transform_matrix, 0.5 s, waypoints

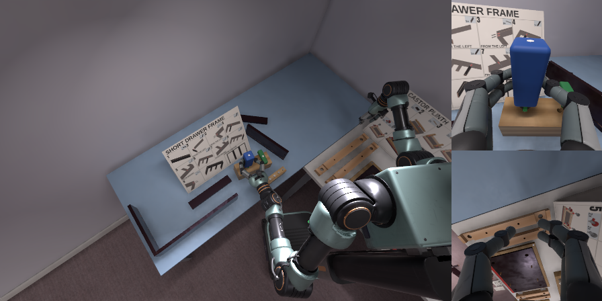R 541 -244 187, -4 -3 -100, 27 -96 2, 36, tips 0 -27 145, 12 26 147, -12 26 147. L 386 387 165, 94 28 -21, 29 -96 1, 37, tips 0 28 145, 12 -26 146, -12 -26 147. Base. Camera -9 544 1195, 41 -5 -91, -10 -100 1
right matrix: 0.962 0.271 -0.035 0.541 0.271 -0.962 -0.027 -0.244 -0.041 0.017 -0.999 0.187; gripper: 0.036; thumb: 0.000 -0.027 0.145; index: 0.012 0.026 0.147; middle: -0.012 0.026 0.147
left matrix: 0.199 0.291 0.936 0.386 0.071 -0.957 0.283 0.387 0.977 0.010 -0.211 0.165; gripper: 0.037; thumb: 0.000 0.028 0.145; index: 0.012 -0.026 0.146; middle: -0.012 -0.026 0.147
base: 0.000 0.000 0.000

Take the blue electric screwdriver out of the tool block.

right matrix: 0.962 0.271 -0.035 0.541 0.270 -0.962 -0.028 -0.244 -0.041 0.017 -0.999 0.187; index: 0.012 0.025 0.147
left matrix: 0.199 0.291 0.936 0.386 0.072 -0.957 0.283 0.388 0.977 0.011 -0.211 0.168; gripper: 0.020; thumb: 0.000 -0.013 0.124; index: 0.012 0.006 0.133; middle: -0.012 0.007 0.132
